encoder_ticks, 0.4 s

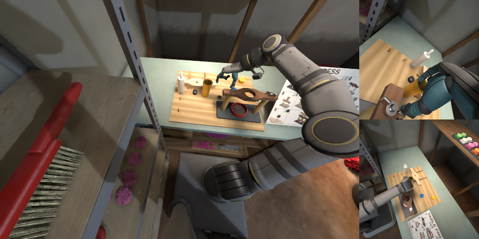R joints -110 -39 -97 88 -6 69 -65, 481 5 982, 0 0 -100, 34 94 0, 39, tips 14 5 105, 13 75 105, 5 37 62. Torso joints 436. Base. Camera 7 167 1393, 51 6 -86, 12 -99 0
799,1604,940,3044,1984,2832,1313,39,14,5,105,13,75,105,5,37,62,436,0,0,2048

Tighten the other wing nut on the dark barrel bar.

934,1621,1014,3124,2006,2833,1277,41,11,2,104,13,75,105,5,36,62,436,0,0,2048
